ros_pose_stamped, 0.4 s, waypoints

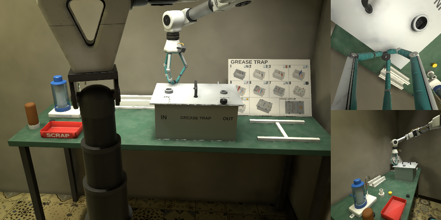R 506 -358 196, 0 0 -100, 15 99 0, 21, tips 0 -17 197, 17 1 198, -9 15 198. Base. Camera -801 -38 610, 90 -19 -39, -22 -98 -1
pose: {position: {x: 0.5062, y: -0.3584, z: 0.1964}, orientation: {x: -0.075, y: -0.997, z: -0.002, w: 0.000}}
gripper: {position: 0.0215}
thumb: {thumb_x: 0.0000, thumb_y: -0.0171, thumb_z: 0.1975}
index: {index_x: 0.0170, index_y: 0.0010, index_z: 0.1983}
middle: {middle_x: -0.0089, middle_y: 0.0149, middle_z: 0.1985}
base: {forward: 0.0000, left: 0.0000, turn_left: 0.000}

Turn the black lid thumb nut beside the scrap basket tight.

pose: {position: {x: 0.5061, y: -0.3580, z: 0.1963}, orientation: {x: 0.065, y: -0.998, z: 0.000, w: 0.001}}
gripper: {position: 0.0270}
thumb: {thumb_x: 0.0000, thumb_y: -0.0204, thumb_z: 0.1976}
index: {index_x: 0.0193, index_y: 0.0027, index_z: 0.1985}
middle: {middle_x: -0.0118, middle_y: 0.0156, middle_z: 0.1986}
base: {forward: 0.0001, left: -0.0001, turn_left: 0.000}
